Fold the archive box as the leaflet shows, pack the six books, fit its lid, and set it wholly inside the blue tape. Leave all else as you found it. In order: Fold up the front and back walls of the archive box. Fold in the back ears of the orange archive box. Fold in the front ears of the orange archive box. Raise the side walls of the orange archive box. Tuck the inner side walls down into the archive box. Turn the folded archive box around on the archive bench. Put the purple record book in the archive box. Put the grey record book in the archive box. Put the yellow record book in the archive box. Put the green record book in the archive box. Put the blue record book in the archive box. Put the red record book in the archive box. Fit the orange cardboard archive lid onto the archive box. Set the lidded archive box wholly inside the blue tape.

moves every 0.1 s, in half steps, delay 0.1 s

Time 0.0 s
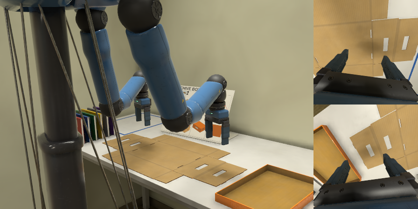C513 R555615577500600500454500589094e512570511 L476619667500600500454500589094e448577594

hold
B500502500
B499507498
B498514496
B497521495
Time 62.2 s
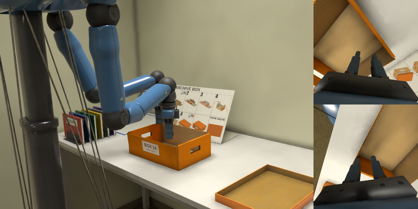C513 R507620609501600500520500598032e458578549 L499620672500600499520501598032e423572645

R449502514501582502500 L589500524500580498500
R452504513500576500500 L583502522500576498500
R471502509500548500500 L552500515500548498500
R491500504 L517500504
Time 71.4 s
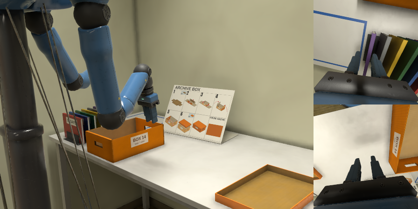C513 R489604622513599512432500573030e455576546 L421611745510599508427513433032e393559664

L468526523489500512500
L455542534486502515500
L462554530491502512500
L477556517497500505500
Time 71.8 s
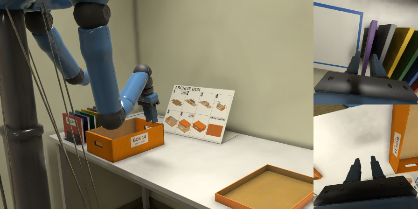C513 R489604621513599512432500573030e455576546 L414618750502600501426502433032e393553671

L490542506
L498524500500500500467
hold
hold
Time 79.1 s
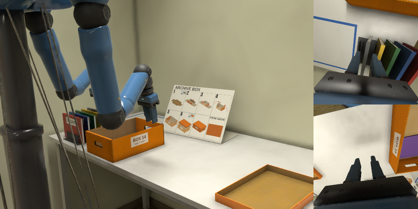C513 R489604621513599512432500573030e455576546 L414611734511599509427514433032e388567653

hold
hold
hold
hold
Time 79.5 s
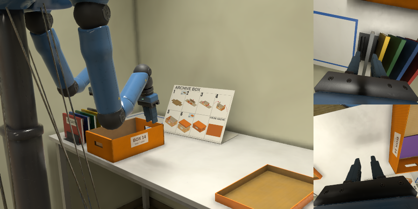C513 R489604622513599512432500573030e455576546 L412611737510599509427513433032e388565655

L501502502
hold
hold
hold
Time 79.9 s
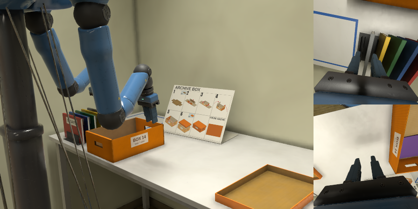C513 R489604622513599512432500573030e455576546 L412611737510599509427513433032e388565655

L474518521491500510500
L453538540484500517500
L458554537487500513500
L476560523
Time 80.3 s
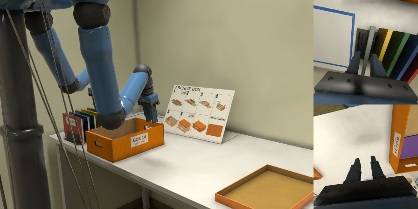C513 R489604621513598512432500573030e455576546 L408615742503600503426504433032e389561662

L487548509
L496528501502500500468
L501512496
hold
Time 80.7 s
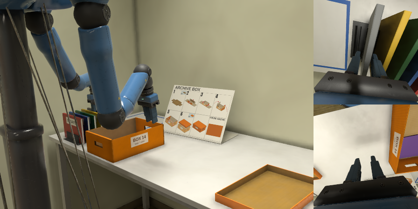C513 R489604622513599511432500573030e455576546 L404625745501600500426501433032e388558667

L500500500500500500500
hold
hold
L502492499
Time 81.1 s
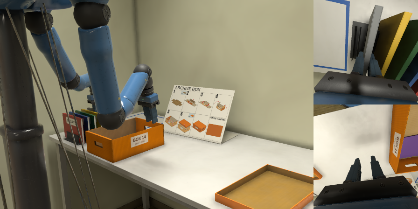C513 R489604621513599512432500573030e455576546 L404626745500600501426501433016e389558666

L513452489503500495500
L524406479509500490500
L541398469522500479500
L556412462533500467500
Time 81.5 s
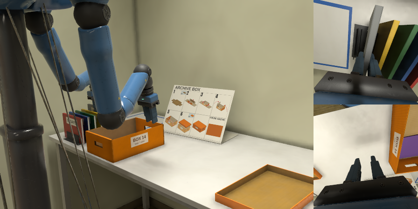C513 R489604622513599511432500573030e455576546 L406616742503600503426504432016e388561662

L564428448536500461500
L575438436539500460500
L581456421534500463500
L582476409523500475500
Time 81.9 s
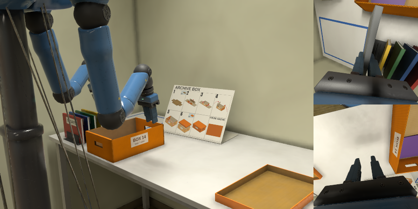C513 R489604621513599511432500573030e455576546 L418601733526593525431536437016e385572641

L584492401514502485500
L582500399509502488500
L580502398509500488500
L580502400509500490500
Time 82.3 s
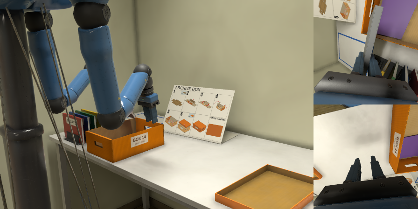C513 R489604621513599511432500573030e455576546 L436597713541582539439557444016e381577619

L578502398509502490500
L578502400509502490500
L563502417506500491500
L533500457
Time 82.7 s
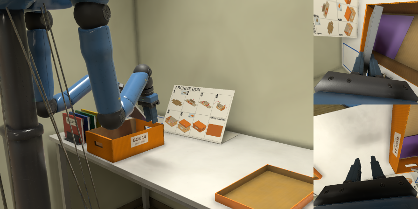C513 R489604621513599512432500573030e455576546 L455598688548576545444565449016e374578607

hold
hold
hold
L500498500500500498500
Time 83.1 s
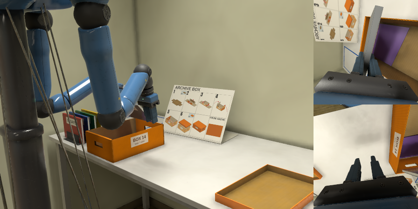C513 R489604621513599512432500573030e455576546 L459598682549574546446567449016e372578606

L505522503
L515572514
L523610522
L525624525
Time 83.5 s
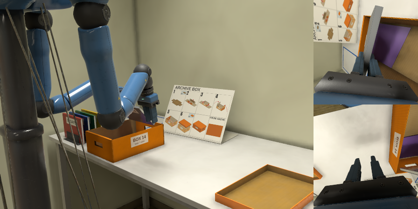C513 R489604621513599512432500573030e455576546 L461606684550574545446567449016e372578606

L520606519
L510564509
L503526503502500500516
hold
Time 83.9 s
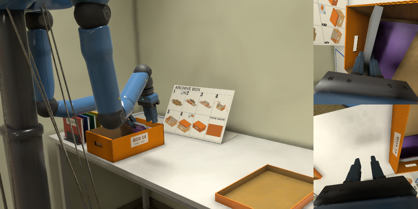C513 R489605622513599511432500573030e455576546 L465628688550574545446567449016e375578609

hold
L499500498
hold
hold
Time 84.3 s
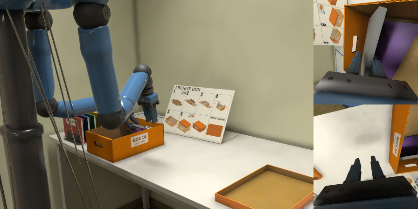C513 R489604621513599512432500573030e455576546 L465629688550574546446568450029e375578609

L492512492
L471536474
L458554461
L460556461
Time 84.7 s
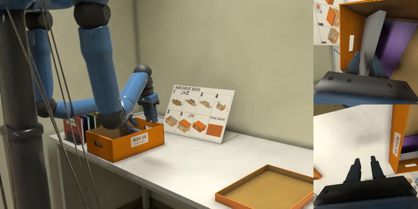C513 R489604622513599512432500573030e455576546 L462633685549574546446567450032e373578607

L470550470
L480540481
L481526483
L477512478
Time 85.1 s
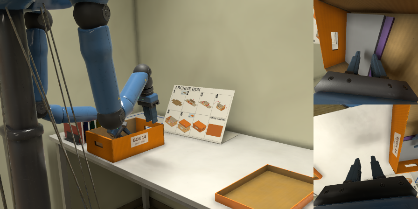C513 R489604621513599512432500573030e455576546 L456643679549574546446568450032e368577603

L474482473495500503500
L475432475489500510500
L476398480484500517500
L476390482481502520500
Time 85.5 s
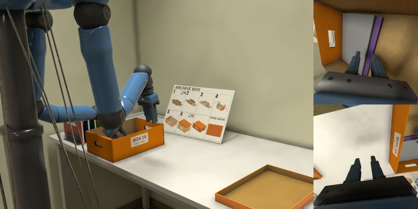C513 R489604622513599512432500573030e455576546 L450639674547577543444564448032e363576598

L472400495481502520500
L464422520483500519500
L453448548486500515500
L442470577486500515500
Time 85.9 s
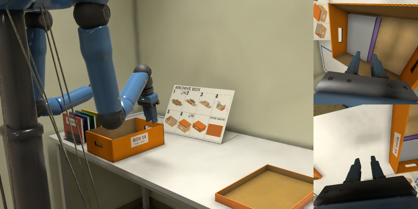C513 R489604621513599512432500573030e455576546 L443618673536588532435548441032e366576599

L435486591487500513500
L431492598488500514500
L430492600488500514500
L432492601488500514500
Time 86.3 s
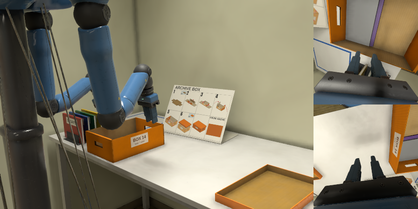C513 R489604621513599512432500573030e455576546 L430614692527593524431536437032e377578610

L430492600488500516500
L430492600488500516500
L430490600488500514500
L430490600488498514500
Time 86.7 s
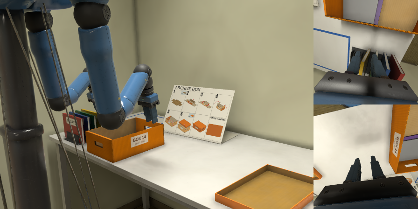C513 R489604621513599512432500573030e455576546 L416612714517597515428522434032e384575631

L444492579491498510500
L472494539497500505500
L492496508
hold
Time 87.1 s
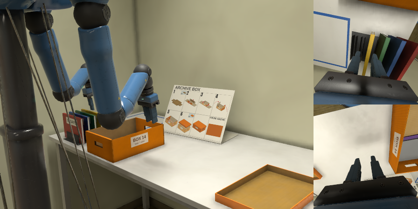C513 R489604622513599511432500573030e455576546 L405611730510599508427513433032e384570648

hold
hold
L476520523491500510500
L455542543484500517500
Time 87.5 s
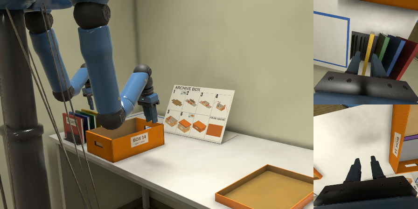C513 R489604621513599512432500573030e455576546 L405611730510599509427513433032e384570648

L460554538487500511500
L474560522494500507500
L488548507
L498528500502500500468
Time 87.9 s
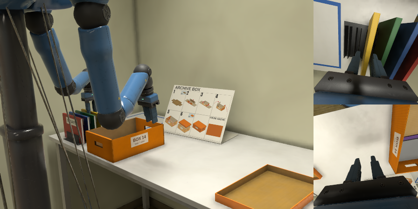C513 R489605622513599511432500573030e455576546 L397622737501600500426500432032e385564658

L500512498
hold
hold
hold
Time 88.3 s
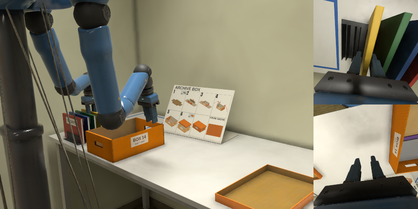C513 R489604621513599512432500573030e455576546 L397626737501600500426501433019e385564658

hold
L502492499
L513450489503500495500
L528404478511500488500
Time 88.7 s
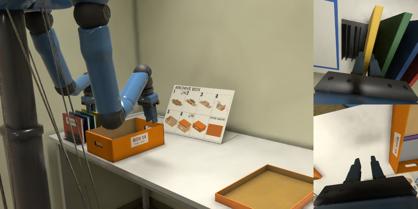C513 R489604622513599512432500573030e455576546 L397626737500600500426501432016e385564658

L549394469525500475500
L568404459536500461500
L579424445539500456500
L589440437539500458500
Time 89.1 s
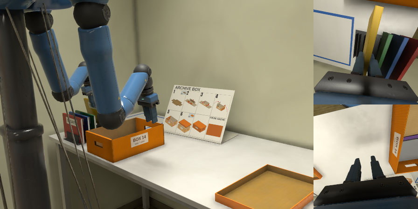C513 R489604622513599511432500573030e455576546 L406606731518597516429524434016e383571645

L594464428530500468500
L594484418519500480500
L595498414512500486500
L595500412509500488500
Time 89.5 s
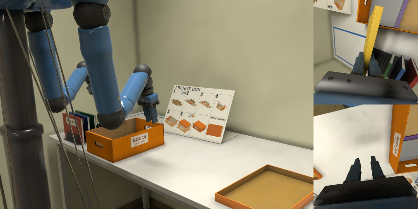C513 R489604621513599511432500573030e455576546 L426597715539584537438554443016e381577622

L594502410509502488500
L594502410509502488500
L593502412509500490500
L591502413509500490500
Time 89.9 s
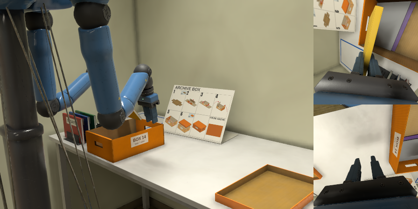C513 R489604622513599511432500573030e455576546 L444598698545579542442561447016e376578608

L562502441506502491500
L524500477
hold
hold
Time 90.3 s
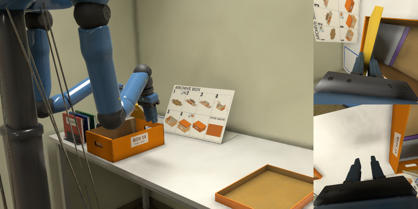C513 R489604621513599512432500573030e455576546 L459599682550574546446567450016e372578606

hold
hold
L500496498
L499496498
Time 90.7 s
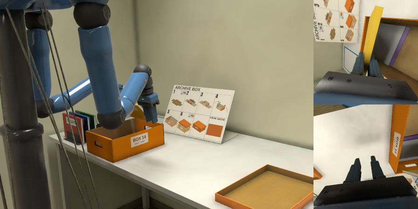C513 R489604622513599512432500573030e455576546 L459599683550574546446567450016e372578606

hold
hold
hold
L512544511
L523592522
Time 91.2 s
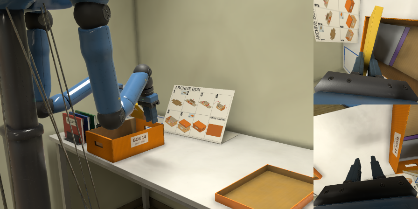C513 R489604622513599512432500573030e455576546 L459599682550574546446567450016e372578606

L525612523
L522606520
L514574512
L505538505500500500516
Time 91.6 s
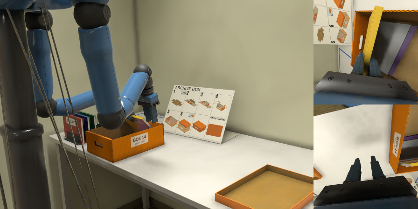C513 R489604622513599512432500573030e455576546 L464621687550574546446567450016e374578608

L500512500
hold
hold
hold
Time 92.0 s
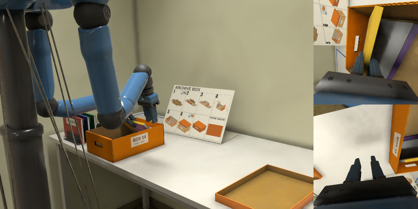C513 R489604621513599512432500573030e455576546 L465626688550574545446567450016e375578609

hold
L497504497
L480526481
L463550464
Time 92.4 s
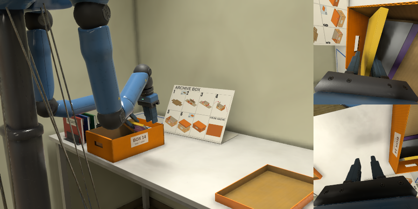C513 R489604621513599512432500573030e455576546 L465626687550574546446567450032e375578609

L458558461
L465552467
L475542475
L484532482
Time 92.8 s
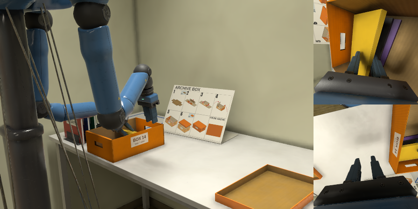C513 R489604621513599512432500573030e455576546 L457638680550574546446567450032e368577603

L480518481
L473498475498500501500
L473452475492500508500
L473414477486500517500
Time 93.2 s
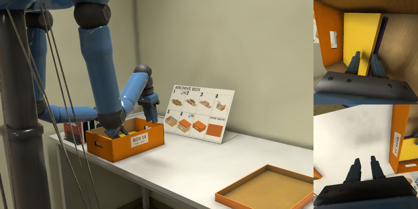C513 R489605622513599512432500573030e455576546 L453642676550574545445567450032e364576599

L474398481483500519500
L472404489481500520500
L461424509481500518500
L448446535484500517500
